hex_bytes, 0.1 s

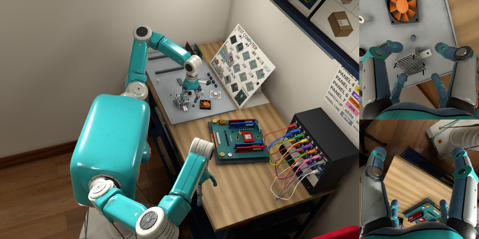R 119 1084 670, 0 100 -1, -14 1 99, 126, tips 0 -73 123, 72 0 123, 0 72 123, -72 0 123. L 122 1231 1303, 1 100 1, 61 0 -79, 73, tips 0 43 123, 44 0 123, 0 -44 123, -43 0 123. Base. Camera 1326, 4 73 68, 100 -5 0

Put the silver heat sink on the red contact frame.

8008008008008008000008008008008008008008008008008008008007D17628657FC7F781A6A1800800800800800800800800800800800800800800800
